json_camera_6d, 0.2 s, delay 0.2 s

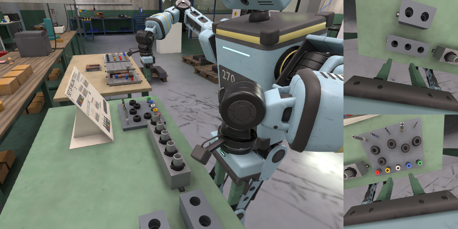R -135 -205 1108, 0 87 49, -31 -46 83, 43. L 120 164 442, 0 88 48, -31 -46 83, 46. Base. Camera 1413, 1 -88 -48
{"right": {"position": [-0.135, -0.205, 1.108], "rotation": [-0.950, 0.152, -0.273, -0.313, -0.463, 0.829], "gripper": 0.043}, "left": {"position": [0.120, 0.164, 0.442], "rotation": [-0.951, 0.145, -0.273, -0.309, -0.460, 0.832], "gripper": 0.046}, "base": [0.000, 0.000, 0.000]}

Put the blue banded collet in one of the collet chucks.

{"right": {"position": [-0.135, -0.210, 1.114], "rotation": [-0.952, 0.143, -0.269, -0.305, -0.470, 0.828], "gripper": 0.043}, "left": {"position": [0.120, 0.164, 0.442], "rotation": [-0.951, 0.144, -0.274, -0.310, -0.458, 0.833], "gripper": 0.046}, "base": [0.000, 0.000, 0.000]}
